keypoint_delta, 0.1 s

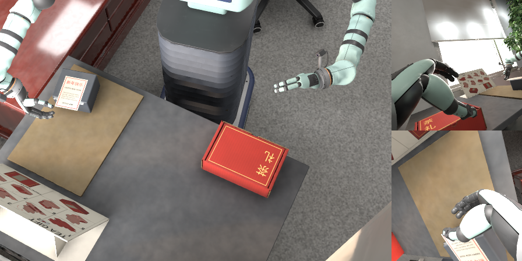R -460 1512 763, 97 18 -17, -21 96 -17, 31, tips 13 17 104, 18 61 105, 4 61 105. L 256 1438 809, -87 49 -1, 41 73 55, 66, tips 13 0 104, 18 -78 105, 4 -79 105. Base. Camera 2420, 0 91 42, 100 0 0

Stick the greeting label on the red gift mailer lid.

R473517526499490497508484509t500501500i500500500m500500500 L500500499502503503498497498t500500500i500500500m500500500 B500500500
